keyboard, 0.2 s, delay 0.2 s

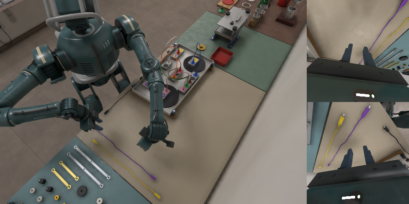R -263 814 362, 31 95 6, -21 0 98, 32. L -42 813 284, -26 95 17, -57 -1 -82, 32. Base. Camera 924, 0 86 52, 100 0 0

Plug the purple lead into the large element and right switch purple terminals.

R> a4 f2 w2 e4 j5 L> d2 f3 s8 k3 e1 l4
